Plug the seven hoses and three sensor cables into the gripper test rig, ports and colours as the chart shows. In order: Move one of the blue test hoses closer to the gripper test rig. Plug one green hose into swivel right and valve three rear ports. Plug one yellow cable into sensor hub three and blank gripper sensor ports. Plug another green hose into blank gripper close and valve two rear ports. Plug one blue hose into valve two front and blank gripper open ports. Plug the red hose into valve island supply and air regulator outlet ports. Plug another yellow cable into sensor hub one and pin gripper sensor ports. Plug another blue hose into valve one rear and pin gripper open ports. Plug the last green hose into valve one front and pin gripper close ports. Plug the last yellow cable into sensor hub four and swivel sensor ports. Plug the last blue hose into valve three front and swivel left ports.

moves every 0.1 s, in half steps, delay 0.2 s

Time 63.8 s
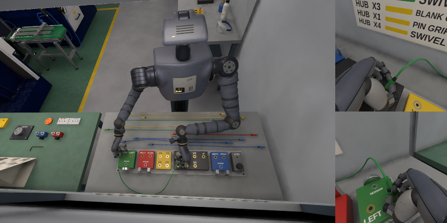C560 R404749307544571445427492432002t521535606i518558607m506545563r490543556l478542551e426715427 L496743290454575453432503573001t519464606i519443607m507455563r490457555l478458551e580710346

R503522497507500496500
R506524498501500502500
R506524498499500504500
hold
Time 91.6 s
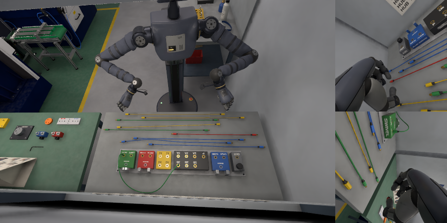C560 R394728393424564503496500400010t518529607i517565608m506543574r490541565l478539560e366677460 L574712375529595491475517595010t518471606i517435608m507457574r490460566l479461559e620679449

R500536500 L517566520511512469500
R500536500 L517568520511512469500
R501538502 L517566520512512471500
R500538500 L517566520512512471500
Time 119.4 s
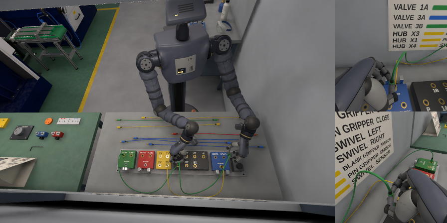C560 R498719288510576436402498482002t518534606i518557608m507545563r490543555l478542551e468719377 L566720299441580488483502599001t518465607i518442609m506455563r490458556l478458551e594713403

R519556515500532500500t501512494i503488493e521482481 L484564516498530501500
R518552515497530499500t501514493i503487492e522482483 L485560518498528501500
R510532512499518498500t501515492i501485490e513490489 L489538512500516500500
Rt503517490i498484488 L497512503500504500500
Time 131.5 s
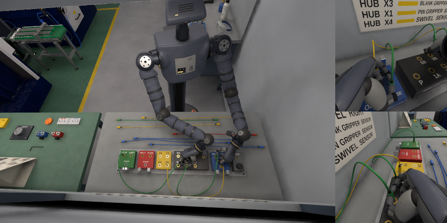C560 R509743288490575435401497512002t518534606i519557608m507545562r490543555l478542551e475706361 L556746303438579505512503599001t517465607i519442609m506455563r490457556l478458551e591715404

hold
R501504502
R499506504t500510495i501490494
R500506506t500512494i502488492
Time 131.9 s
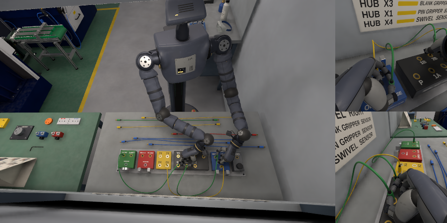C560 R509743288490575435401497512002t518534606i519557608m507545563r490543555l478542551e475706361 L556746303438579505512503599001t517465607i519442609m506455563r490457556l478458551e591715403

R500506506t501514493i503487491
R500506506t500516492i503485490
Rt501518490i504484489
Rt500519488i504482487 Lt503480487
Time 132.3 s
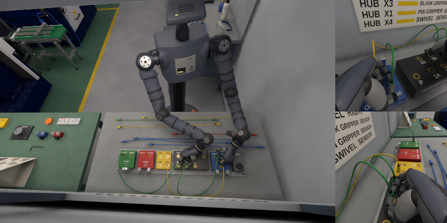C560 R508743289490575435401497512002t519534606i518557608m507545563r490543555l478542551e474707362 L556746303438579505512503599001t517465607i519442609m506455563r490457556l478458551e591715403

hold
hold
R499518496t501522486i505480485 L500514500t503478485i504523483
R498528494t501524484i505478482 L498522501t503476483i505525480
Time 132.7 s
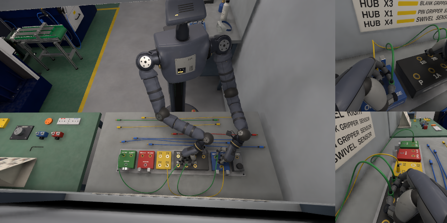C560 R508743289490575435401497512002t519534606i519557608m507545563r490543555l478542551e474707362 L556746303438579505512503599001t517465607i519442609m506455563r490457556l478458551e591715403

R498526494t501525483i505477482 L498524501t503475482
R498524494 L497526499
R499524496 L499528498
R499526498 L502528499
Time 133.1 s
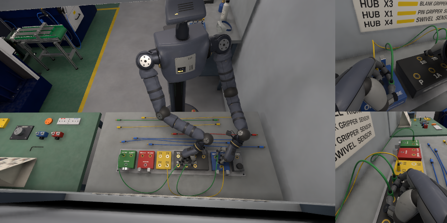C560 R508745289490575434401497512002t520534606i519557607m507545563r490543555l478542551e475707362 L556746303438579504512505599001t518465606i519442609m506455563r490457556l478458551e590715403

R501526497e501498496 L503528501
R501520497e499494492 L503526501
R499520496503500501500 L501524502
R499522496
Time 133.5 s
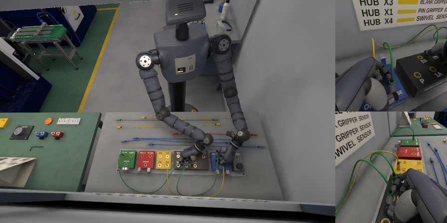C560 R509746289490575434401497512002t520534606i519557607m507545563r490543555l478542551e475707362 L556747303438579504512505599001t519465606i519442609m506455563r490457556l478458551e590715403

R498522494 L499526503
hold
hold
R499512498 L500512500
R500502500 L500502500
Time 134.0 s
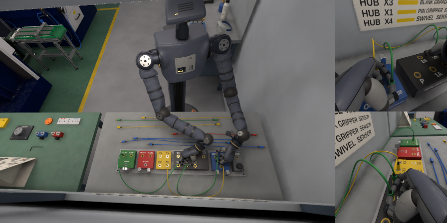C560 R509746289490574434401497512002t520534606i519557607m507545563r490543555l478542551e475706361 L556748303438579504512505599001t519465606i519442609m506455563r490457556l478458551e590715403

R500496500 L500496500
R500494500 L501494502
Rt502524483i505478484 L501492502
Rt501520487i504482487m500500499
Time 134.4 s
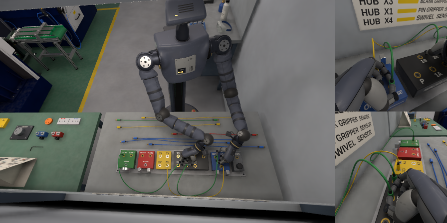C560 R509746289489576435401496512002t519534607i519557608m507545563r490543555l478542551e474707361 L556747303439579505512503599001t519465607i518442609m506455563r490457556l478458551e591715403

Rt501517489i504484489
Rt501519487i504482487
Rt502523484i505479484 L500496500
R500504500500500500500t503525482i506477482m500500501 L501502502500500500500
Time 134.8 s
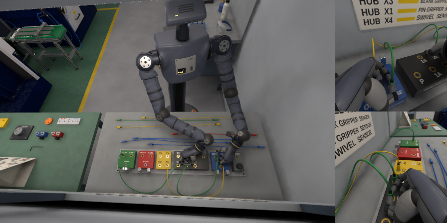C560 R509746289489576435401496512002t519535607i518557608m507545562r490543555l478542551e474706361 L556747303439579505512503599001t519465607i518442609m506455563r490457556l478458551e591715404

R500510500t501520487i504482487 L501510502t502480486i505520485
Rt500507496i501493496m500499500 Lt500493496i501508496
R500506500t500499500i500501500m500500499 L501506502t500501500i500499500
R500504500t500498500i500502500 L501504502t500502500i500498500
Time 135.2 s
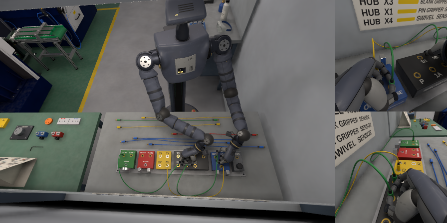C560 R509746289489575435401496512002t519535607i518557608m507545562r490543555l478542551e475706361 L556747303438579505512503599001t519465607i518442609m506455563r490457556l478458551e590715403

R500500500t500496501i500504500 L503502501t500504500i500496500
R501496504t500495500i499504500 L504496501t500505501i499496500
R501490508t499495500i499506500m500499505r500498504l501498503 L506488500t499506500i499493499m500501505r500502504l500502504
R501482516t499498500i499504500m500499506r501496505l501497505 L513480500t499503500i499496499m500501506r500501503l500501503
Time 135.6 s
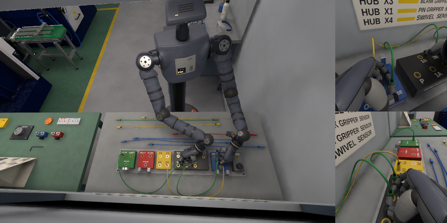C560 R509746289489575435401496512005t519532607i518560608m507545562r490543555l478542551e474706361 L556747303439579505512503599004t519467607i518440609m506455563r490457556l478458551e590715403

R505474522500498500500t499500500i500502500m500497508r500499505l501497505e495512512 L520472498t499500499i500498499m500500506r500502507l501502506
R505460523501490502500m500499507r500499503l500499505e498530534 L530462497m500500506
R503446524501482502500m500500506r500500502e494540546 L537452497m500500505r500500504l500500503
R500436525500476500500r500500502l500501503e487536544 L543444497m500501504r500500502l500500502
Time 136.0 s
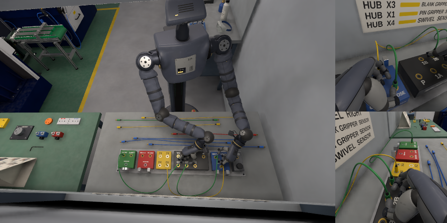C560 R509742292490575435401496511011t518528607i517565608m507544568r490540560l478539555e473708362 L559743302439579505512503599011t518471607i517435608m506456568r490459560l478460554e593714403

R498432528501472502500m500500502r500500502l501500502e486530540 L544442501501500497500m500500502r500500502l500500502
R494444540506474511500r500500502e496532547 L533446517501500489500l501501502
R489460552510476520500r500500502e508534558 L520456538498500480500m500500501r500500502
R489468556514476523500r500500502e511530560 L515462548498500475500
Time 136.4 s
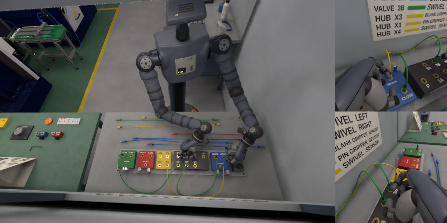C560 R510728298501576435400496494010t518529607i518565608m507544573r490541563l478540559e471715372 L568732302439579505512503599010t518470606i517435608m506456573r490459564l478460558e598710401

R489468558514476523500r500500502e509524556 L515462548498500475500
R489470556514478523500e508520552 L514462544498500475500
R485472553514478523500e504516547 L515466541499498477500
R484476549514476523500e498514540 L520474536499498477500
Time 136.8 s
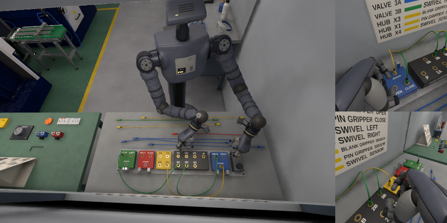C560 R508721308501582442404484477010t518529607i518565608m507543574r490541565l479539559e473722384 L573724310452587504512502599010t518470606i517435608m506457574r490459566l479461559e606709407

R480480544514476523500e489514533 L524480530498500475500
R471486534514476525500e477512520 L529486524500500475500
R464494524514476525500e466510513 L533492517498500475500
R456502514514478523500e464510518 L535498512498500475500
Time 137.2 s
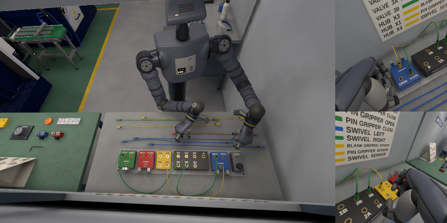C560 R504715321495588452416471455010t518529607i518565608m507543574r490541566l479539559e472725393 L578717319471596502511501599010t518470606i517435608m506457574r490459566l479461559e612707412

R452506507516478522500e462510525 L538504509498498475500
R449508504516476522500e453508517 L544510505498498475500
R446510502514476523500e439506507 L547516502498500475500
R446512502514478523500 L546518498498500475500
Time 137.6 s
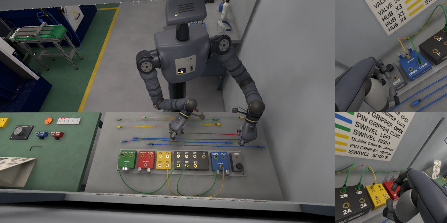C560 R494715325487591461431463437010t518529607i518565608m507543574r490541566l479539559e464728397 L587716322490599501510500599010t518470606i517435608m506457574r490459566l479461559e617704414

R448510500513478521500 L545516496498498475500
R448510502515476520500 L546516498498498475500
R447510504516476522500e442498516 L546518500498498475500
R447510504514476523500e452500528 L546518500498498475500
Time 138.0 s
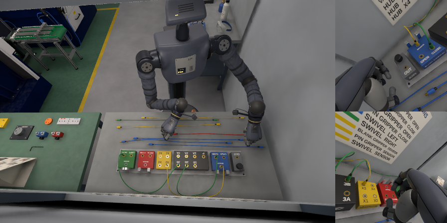C560 R482717326478592468451461422010t518529607i518565608m507543574r490541566l479539559e450728399 L598720322509600499509500600010t518470606i517435608m506457574r490459566l479461559e620702417

R449510504514476523500e458498534 L546518498498500475500
R448512502514478523500e458496534 L547518497498500473500
R446512502514478523500e447490525 L547518497498498473500
R449516504514476523500e434484517 L546520498498498475500
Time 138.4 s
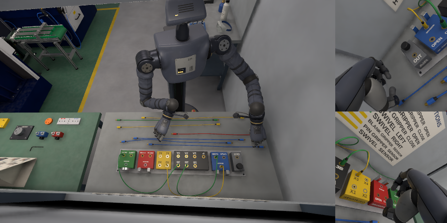C560 R471719327469591473471463412010t518529607i518565608m507543574r490541566l479539559e439728404 L608723322525597499508499600010t518470606i517435608m506457574r490459566l479461559e622701419

R455522504513476521500e429478514 L544522499498500475500
R461532502515476520500 L542526499497500476500
R467540502516476522500 L542528499497498476500
R473550502514478523500 L540534500498498475500
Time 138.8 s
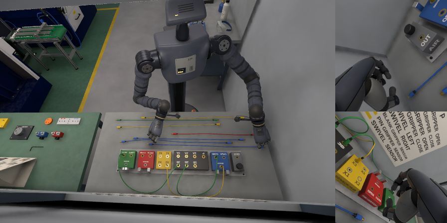C560 R460722328458587476493470405010t518529607i518565608m507543574r490541566l479539559e425725409 L619727321544590498507499600010t518470606i517435608m506457574r490459566l479461559e624700421

R477558501514478523500 L539540498498498475500
R480562502516476522500 L535548497498498475500
R482564502515476520500 L531552499498500473500
R482564502513476521500 L529556499496500474500
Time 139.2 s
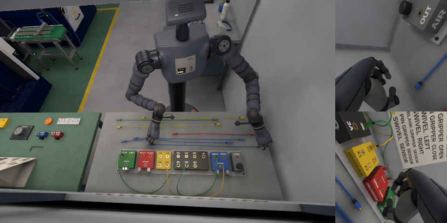C560 R451733328446581477517484403010t518529607i518565608m507543574r490541566l479539559e413719412 L630735321561579497506499600010t518470606i517435608m506457574r490459566l479461559e623701423

R482558502512478519500 L527554500497500478500
R488536502508486512500 L515534501500500485500
L504512501
hold
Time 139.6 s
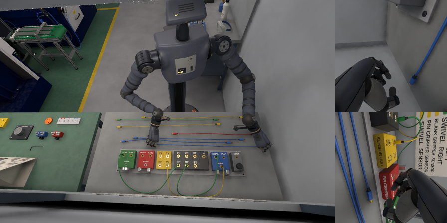C560 R447747328437574474536498407010t518529607i518565608m507543574r490541566l479539559e406714413 L637747321575566497505499600010t518470606i517435608m506457574r490459566l479461559e620705424

hold
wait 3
R502498499
hold
hold
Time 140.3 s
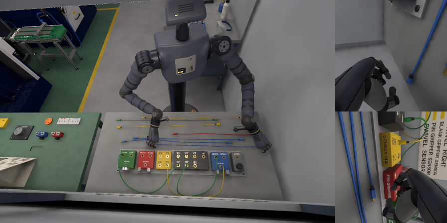C560 R446748328437573474538500408010t518529607i518565608m507543574r490541566l479539559e405714413 L638748321577564497505499600010t518470606i517435608m506457574r490459566l479461559e619706424

hold
R500524500500514500500e520514498 L500524500
R497548499500526500500 L500548500498498501500
R499552498500524500500 L500552500
